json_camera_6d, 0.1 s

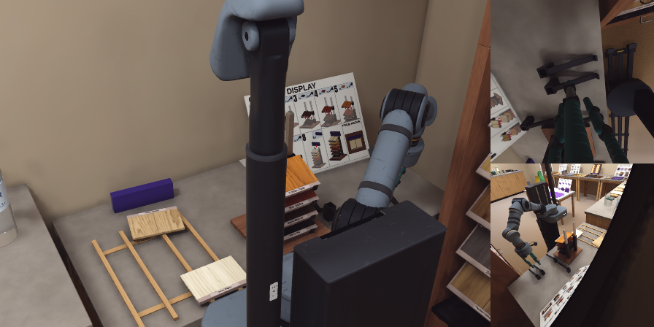R 405 80 1646, -14 73 67, 85 44 -29, 50. Base. Camera 1037, 0 -85 -53
{"arm": {"position": [0.405, 0.080, 1.646], "rotation": [0.506, -0.524, 0.685, 0.851, 0.435, -0.295], "gripper": 0.050}, "base": [0.000, 0.000, 0.000]}

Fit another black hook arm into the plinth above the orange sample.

{"arm": {"position": [0.408, 0.085, 1.659], "rotation": [0.484, -0.561, 0.672, 0.865, 0.422, -0.271], "gripper": 0.050}, "base": [0.000, 0.000, 0.000]}
